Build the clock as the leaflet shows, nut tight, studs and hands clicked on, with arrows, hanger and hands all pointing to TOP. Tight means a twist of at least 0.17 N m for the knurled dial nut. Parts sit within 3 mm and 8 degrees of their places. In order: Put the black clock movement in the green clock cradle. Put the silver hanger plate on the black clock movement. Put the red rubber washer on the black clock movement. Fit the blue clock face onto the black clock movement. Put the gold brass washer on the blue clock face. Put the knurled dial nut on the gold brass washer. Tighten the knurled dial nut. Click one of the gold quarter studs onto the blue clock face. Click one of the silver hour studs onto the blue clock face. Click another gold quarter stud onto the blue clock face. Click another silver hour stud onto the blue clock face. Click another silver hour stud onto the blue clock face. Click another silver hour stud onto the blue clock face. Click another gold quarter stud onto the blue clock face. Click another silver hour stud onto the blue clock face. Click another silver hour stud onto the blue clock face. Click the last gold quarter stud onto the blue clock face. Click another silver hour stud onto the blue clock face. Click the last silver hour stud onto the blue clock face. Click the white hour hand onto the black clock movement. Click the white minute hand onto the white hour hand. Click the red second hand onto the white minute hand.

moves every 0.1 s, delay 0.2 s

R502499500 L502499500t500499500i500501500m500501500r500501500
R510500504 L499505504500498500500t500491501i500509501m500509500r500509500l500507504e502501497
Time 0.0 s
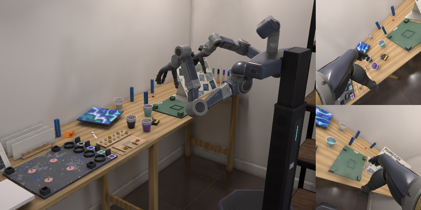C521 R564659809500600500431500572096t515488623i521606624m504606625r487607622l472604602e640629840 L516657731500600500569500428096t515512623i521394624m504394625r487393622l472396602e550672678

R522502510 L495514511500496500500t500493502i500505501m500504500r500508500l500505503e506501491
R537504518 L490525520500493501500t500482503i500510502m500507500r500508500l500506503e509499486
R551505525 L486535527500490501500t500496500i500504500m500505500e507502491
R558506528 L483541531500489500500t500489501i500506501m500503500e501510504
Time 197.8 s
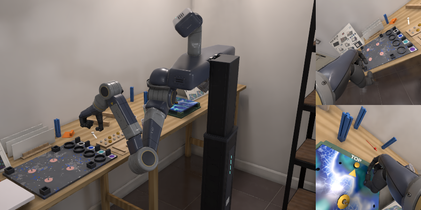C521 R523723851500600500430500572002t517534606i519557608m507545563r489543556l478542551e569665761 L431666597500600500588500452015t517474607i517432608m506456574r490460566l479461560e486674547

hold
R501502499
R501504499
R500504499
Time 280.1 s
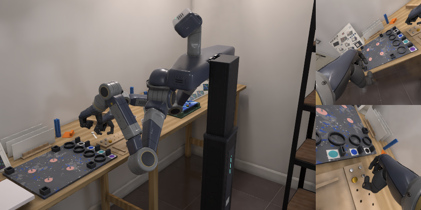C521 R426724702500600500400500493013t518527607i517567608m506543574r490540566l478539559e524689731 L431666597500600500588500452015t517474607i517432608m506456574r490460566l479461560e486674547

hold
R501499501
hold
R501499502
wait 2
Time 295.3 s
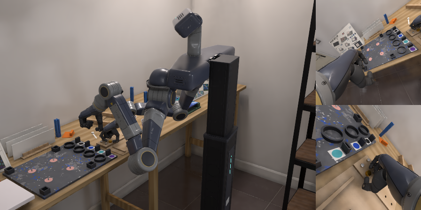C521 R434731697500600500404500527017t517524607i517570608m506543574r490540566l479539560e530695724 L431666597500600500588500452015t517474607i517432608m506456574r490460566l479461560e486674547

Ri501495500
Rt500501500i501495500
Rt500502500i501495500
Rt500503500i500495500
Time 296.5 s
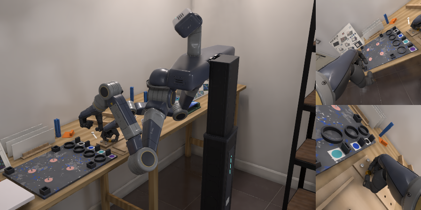C521 R434731697500600500404500527006t518531606i518561608m506543571r490540563l479539556e530695724 L431666597500600500588500452015t517474607i517432608m506456574r490460566l479461560e486674547

R509451511500504500500e489489512
R518453523500506500500m500500497r500501497l500501498
R529468537500506499500
R536484547500506499500
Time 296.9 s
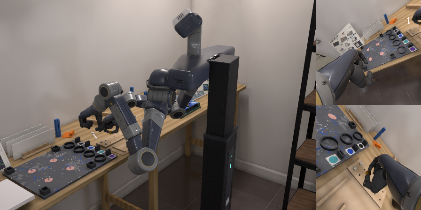C521 R435718698500600500404500530006t518532607i518561608m506543567r490540560l479540554e526692727 L431666597500600500588500452015t517474607i517432608m506456574r490460566l479461560e486674547

R538496551500506500500m500501498r500501499l500501499e540513500
R539503552500506500500e543514494
R539505552500506499500e540513487
R539506551500506499500m500501499r499501499l500501499e535511483
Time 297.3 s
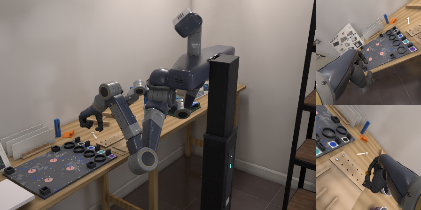C521 R449706718499600500408499539006t517532607i518561608m506544564r490541557l479541552e538695729 L431666597500600500588500452015t517474607i517432608m506456574r490460566l479461560e486674547

R539506551500506500500
R538505552500506500500
R538504551501507499500
R538505551501507499500
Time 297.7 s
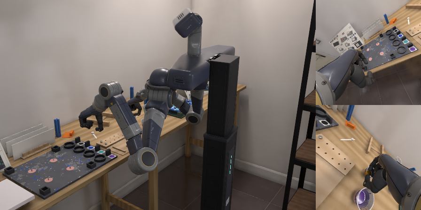C521 R466709741499600499412500548007t517532607i518561608m506545563r490542556l478542551e555701721 L431666597500600500588500452015t517474607i517432608m506456574r490460566l479461560e486674547

R539505551500506500500e512500497
R539505551500506500500
R538505551500506499500
R538504551500506500500
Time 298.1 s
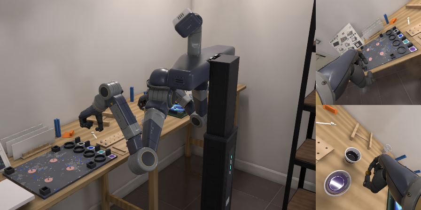C521 R483711764499600500417500556007t517532607i518561608m506545563r490542556l478542551e561702716 L431666597500600500588500452015t517474607i517432608m506456574r490460566l479461560e486674547

R538504551501506500500
R538505551501506500500e512492518
R538504550500506500500e513490521
R536505546500506500500e510489519
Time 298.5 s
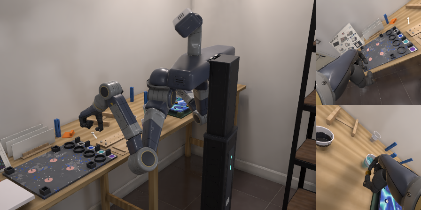C521 R500713786500600500423500563007t517532607i518561608m506545563r490542556l478542551e564700721 L431666597500600500588500452015t517474607i517432608m506456574r490460566l479461560e486674547

R530506540501505500500e508490516
R522509529501504500500i502492496r500501499
R512515514
R504514504501501500500
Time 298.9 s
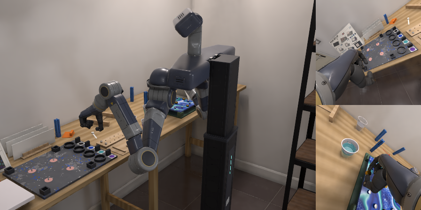C521 R515716807500600500428500570007t517532607i518561608m506545563r490542556l478542551e569695729 L431666597500600500588500452015t517474607i517432608m506456574r490460566l479461560e486674547

hold
R500500499500501500500
hold
hold
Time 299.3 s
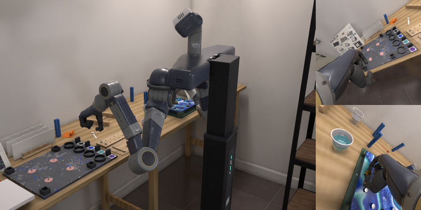C521 R518721811500600500430500571007t517532607i519560609m506545563r490543556l478542551e570696729 L431666597500600500588500452015t517474607i517432608m506456574r490460566l479461560e486674547

hold
R501500499
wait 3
R501502499
R501504498
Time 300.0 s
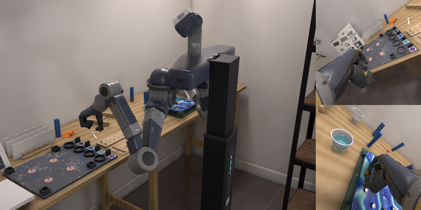C521 R518721811500600500430500572007t517532607i519560609m506545563r490543556l478542551e570696729 L431666597500600500588500452015t517474607i517432608m506456574r490460566l479461560e486674547

R502504499
R501503499
R501503499
R501503500
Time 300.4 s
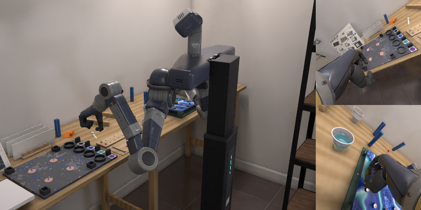C521 R518722811500600500430500572007t517532607i519560609m506545563r490543556l478542551e569696728 L431666597500600500588500452015t517474607i517432608m506456574r490460566l479461560e486674547

hold
hold
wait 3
R500500498
hold
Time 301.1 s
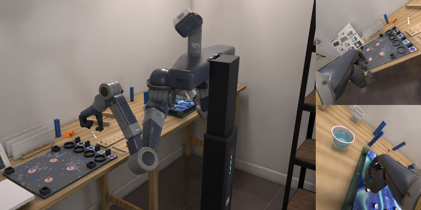C521 R518724811500600500430500572007t517532607i519560609m506545563r490543556l478542551e569696728 L431666597500600500588500452015t517474607i517432608m506456574r490460566l479461560e486674547

hold
R501501499
R501503499
R501504499
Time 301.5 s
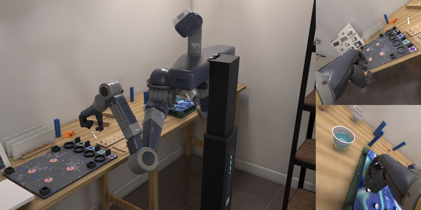C521 R518724810500600500430500572007t517532607i519560609m506545563r490543556l478542551e569697727 L431666597500600500588500452015t517474607i517432608m506456574r490460566l479461560e486674547

R500504499
hold
hold
hold
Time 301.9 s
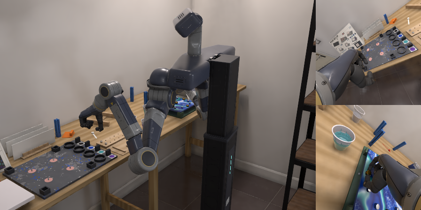C521 R518725811500600500430500572007t517532607i519561608m506545563r490543556l478542551e569697727 L431666597500600500588500452015t517474607i517432608m506456574r490460566l479461560e486674547

hold
R501501499t501502499i500496498
R501499499t501500500i500499500
Rt500498500i500501500
R500497499t499497500i500503500
R500486498500499500500t500495501i500504499
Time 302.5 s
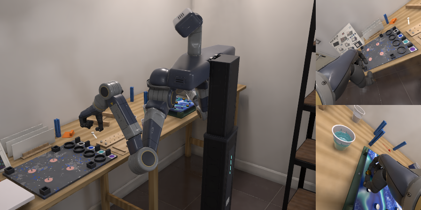C521 R518725811500600500430500572007t517531607i518561608m506545563r490543556l478542551e569697727 L431666597500600500588500452015t517474607i517432608m506456574r490460566l479461560e486674547

R498474496501497500500t500497500i500504500
R488470483501493500500i499503500m500499505r500498504l500498503
R477474467500490500500m500499506l501497505
R469484456499489500500m500500506r500498507l500499503e496505492
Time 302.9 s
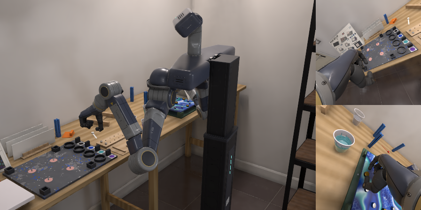C521 R517719810500600500429500570014t517527607i519565608m506545563r490543556l478542551e569696729 L431666597500600500588500452015t517474607i517432608m506456574r490460566l479461560e486674547

R465493451499489500500m500500506l501499505e494507488
R464497450500489500500m500500505r500500504e492507486
R464498450500489500500m500499504r500500502l501499504
R465498451499489500500r500500502
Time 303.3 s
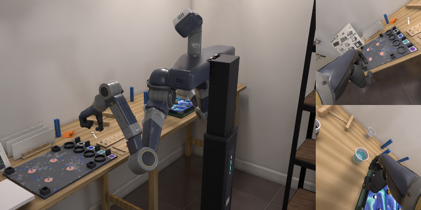C521 R504711792500600500419500558014t517527607i518566608m506544570r490540562l478540555e567698725 L431666597500600500588500452015t517474607i517432608m506456574r490460566l479461560e486674547

R464498451499488500500r500500502
R464498451500488500500
R464498450500489500500
R465497450499489501500e491499505
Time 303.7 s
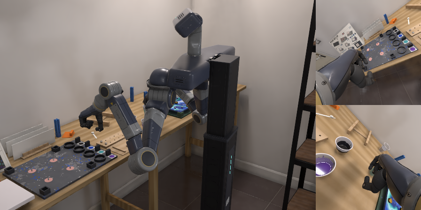C521 R488711770500600500410500543013t517527607i518566608m506543574r490540565l479539559e563700720 L431666597500600500588500452015t517474607i517432608m506456574r490460566l479461560e486674547

R465497451499489501500e490497511
R465497451500489500500e486495514
R465498450500489500500e481494516
R465498451500489501500
